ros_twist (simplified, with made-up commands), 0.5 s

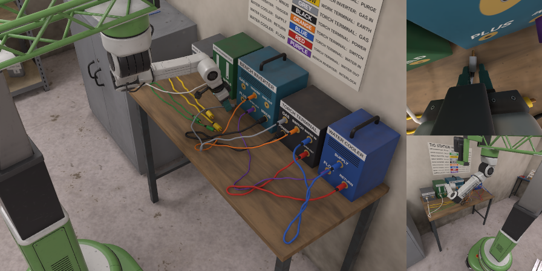R 806 94 837, 35 -9 -93, -24 -97 0, 24. Base. Camera -205 -1037 2085, 45 58 -68, 78 -63 -2

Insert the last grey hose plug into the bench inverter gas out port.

twist: {linear: {x: 0.026, y: -0.009, z: -0.001}, angular: {x: 0.00, y: 0.00, z: -0.09}}
gripper: {position: 0.000}
cmd_vel: {linear: {x: -0.001, y: 0.000}, angular: {z: 0.000}}
